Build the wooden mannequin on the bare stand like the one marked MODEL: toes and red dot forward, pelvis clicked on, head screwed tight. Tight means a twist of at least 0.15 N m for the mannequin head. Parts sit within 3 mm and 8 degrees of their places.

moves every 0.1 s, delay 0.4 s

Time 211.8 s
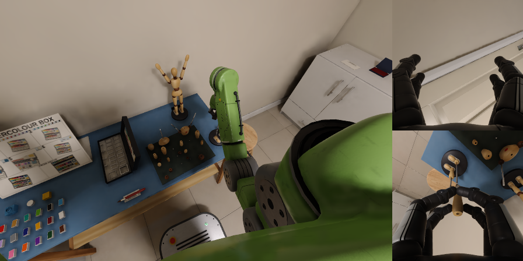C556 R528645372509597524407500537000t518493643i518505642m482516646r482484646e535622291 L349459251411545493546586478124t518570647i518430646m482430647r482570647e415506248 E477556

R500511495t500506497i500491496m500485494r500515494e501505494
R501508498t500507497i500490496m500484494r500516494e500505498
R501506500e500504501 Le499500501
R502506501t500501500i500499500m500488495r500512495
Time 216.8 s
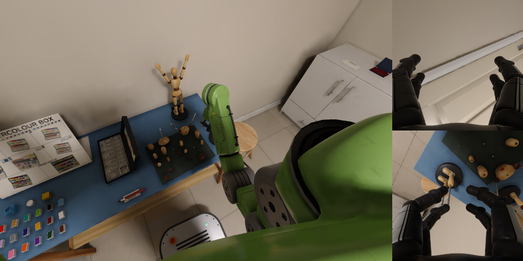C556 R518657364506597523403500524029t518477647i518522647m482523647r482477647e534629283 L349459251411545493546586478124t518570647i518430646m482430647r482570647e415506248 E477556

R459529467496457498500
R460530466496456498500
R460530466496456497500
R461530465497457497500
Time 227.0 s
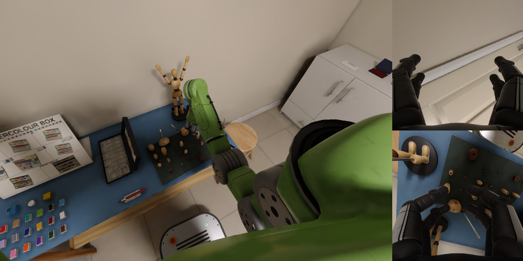C556 R498668364502600498443499418029t518477646i518523647m482522647r482478646e527621297 L349461251411545493546586478124t518570647i518430646m482430647r482570647e415508248 E477556

R470538479501463502500
R475535482501469502500
R482528487501481501500
R490520492
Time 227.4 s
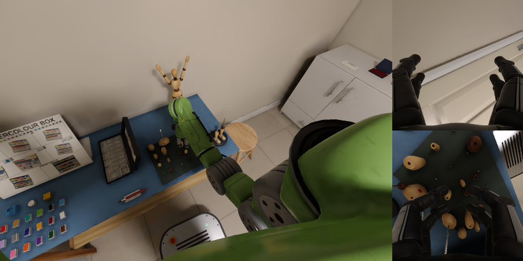C556 R483683355501600498498498400030t518477646i518523647m482522647r482478646e523627291 L349461251411546493546586478124t518570647i518430646m482430647r482570647e415508248 E477556

R496509497
hold
hold
hold
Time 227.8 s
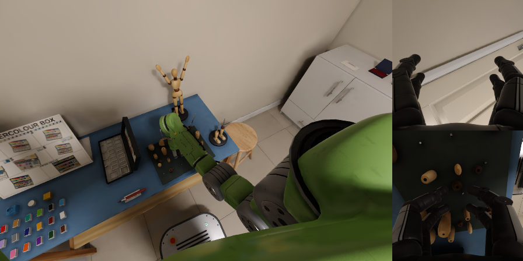C556 R473697348501600500535499406030t518477646i518523647m482522647r482478646e520631288 L349461251411546493546586478124t518570647i518430646m482430647r482570647e415508248 E477556

R502506500500500501500
R501513500
R501515499
R501511500
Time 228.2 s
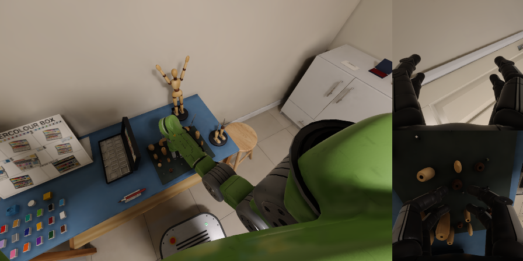C556 R472698348501600500534500406030t518477646i518523647m482522647r482478646e520631287 L349461251411546493546586478124t518570647i518430646m482430647r482570647e415508248 E477556

R501508499
R501505500t500502500i500497500m500497500r500502500
Rt500505500i500495500m500495500r500504500
hold
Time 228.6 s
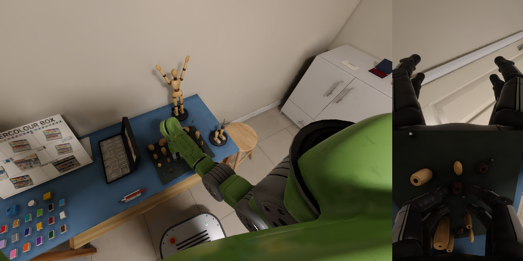C556 R472703348500600500534500406030t518477646i518523647m482522647r482478646e520632288 L349461251411546493546586478124t518570647i518430646m482430647r482570647e415508248 E477556

Rt500505500i500495500m500495500r500504500
Rt500501500i500498500m500499500r500501500
Rt500503499i500494498m500494498r500505499
R501500500t500504498i500492497m500493497r500507498
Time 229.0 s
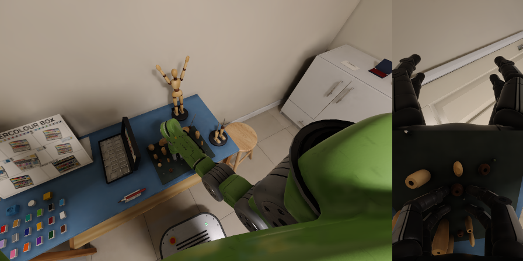C556 R472705348500600500534500406024t518481646i518521647m482520647r482480646e520633288 L349461251411546493546586478124t518570647i518430646m482430647r482570647e415508248 E477556

R501495500i500492498m500494498r500506498
R502489500t500504499i500494499
R503479500500502500500
R507471503499505500500
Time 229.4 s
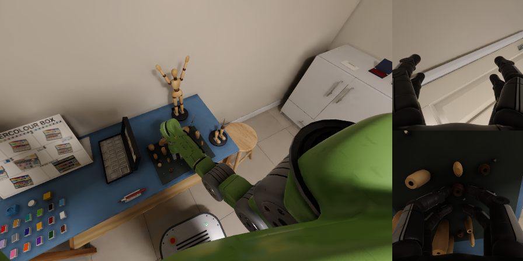C556 R472705348500600500534500406019t518483646i518518646m482515646r482483646e520633288 L349461251411546493546586478124t518570647i518430646m482430647r482570647e415508248 E477556

R517461510498511499500t500505499i500494498m500499500
R528455517496517498500
R536451523494521497500
R541452527494522496500
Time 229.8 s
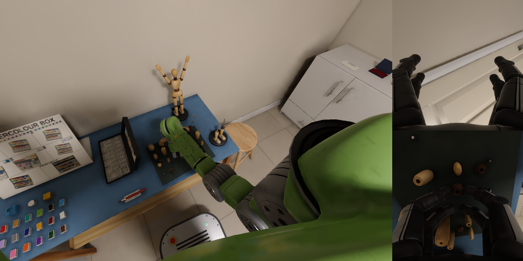C556 R473699348500600500533500405017t518484646i518517646m482511644r482488644e520632287 L349461251411546493546586478124t518570647i518430646m482430647r482570647e415508248 E477556

R546455529496523496500
R549459530500523497500
R552464530503523499500
R555469529505522501500
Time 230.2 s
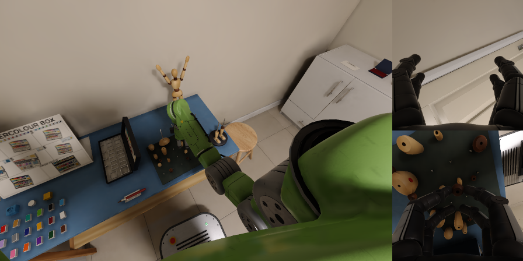C556 R484681355501600494509494401017t518484647i518517647m482510644r482488644e522627292 L349461251411546493546586478124t518570647i518430646m482430647r482570647e415508248 E477556

R554475528505521501500
R550481526504519500500
R536489519503514500500
R522496511501507500500
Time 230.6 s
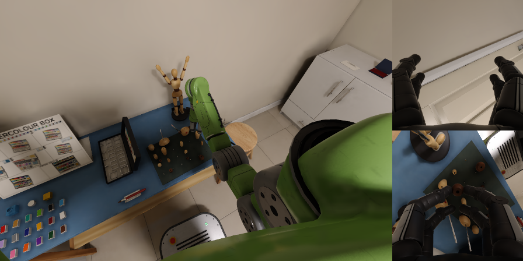C556 R504665367501600495477495403017t518484647i518517647m482510644r482488644e527619299 L349461251411545493546586478124t518570647i518430646m482430647r482570647e415508248 E477556

R510499505501503500500
hold
R501499498500500499500
R500499498
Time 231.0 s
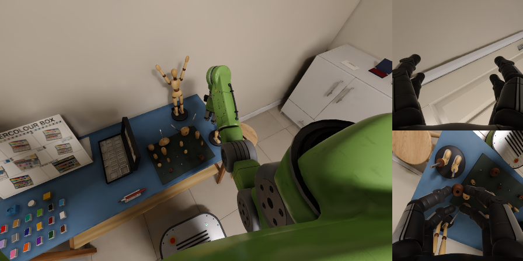C556 R521659377499600500455499411017t518484647i518517647m482510644r482488644e533617304 L349461251411545493546586478124t518570647i518430646m482430647r482570647e415508248 E477556

hold
hold
hold
R505502497501500499500
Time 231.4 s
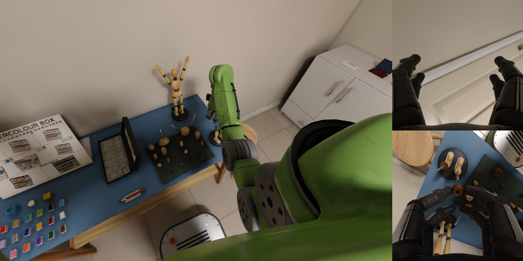C556 R523659378500600500454500411017t518484647i518517647m482510644r482488644e534617304 L349461251411545493546586478124t518570647i518430646m482430647r482570647e415508248 E477556

R509505494
R508506495501500499500
R504506498
R501507499
R500508500
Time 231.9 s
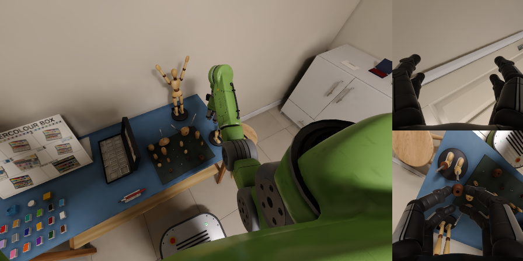C556 R523659378500600500454500411017t518484647i518517647m482510644r482488644e534617304 L349461251411545493546586478124t518570647i518430646m482430647r482570647e415508248 E477556

R500514500
R500521499
R501529499
R501534499
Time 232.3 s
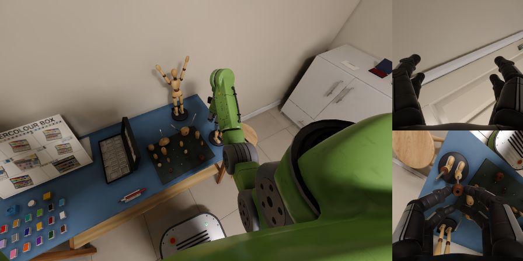C556 R525662377501600501454501411017t518484647i518517647m482510644r482488644e535619303 L349461251411545493546586478124t518570647i518430646m482430647r482570647e415508248 E477556

R501534499
R500530499
R500521499
R501512499
